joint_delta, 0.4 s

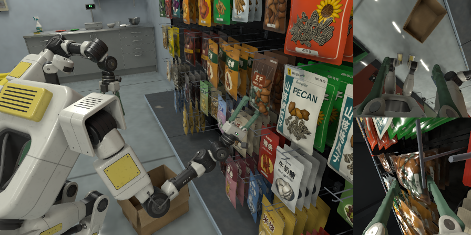R joints 52 23 30 99 22 23 101, 608 -744 907, 43 -44 79, 55 -56 -61, 80. L joints 169 -5 -88 96 -83 40 -165, 464 -65 821, -13 0 -99, 0 -100 0, 124. Torso joints 96. Camera -396 -939 1334, 78 45 -43, 47 -88 -6

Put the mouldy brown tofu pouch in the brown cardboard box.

R500496501492505545503499 L500500500501500500500500
